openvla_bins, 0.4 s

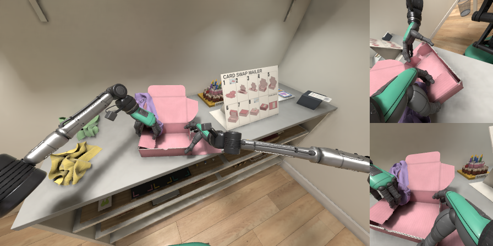R 6 70 566, -71 47 52, 2 -73 68, 96, tips 15 -21 118, 21 110 122, 9 116 119, -15 116 118, -28 104 102. L -173 56 571, -16 74 66, -99 -12 -10, 49, tips 15 -14 124, 24 -78 125, 7 -79 125, -10 -40 66, -21 -39 59. Base. Head -6 33. Camera 489, 1 -75 -66

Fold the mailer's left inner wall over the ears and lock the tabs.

128 128 128 128 128 128 255 128 128 128 128 128 128 128 128 128 128 128 128 128 128 128 128 136 134 127 102 157 109 128 123 127 128 131 128 128 131 128 128 128 128 128 128 128 128 128 128 128 128
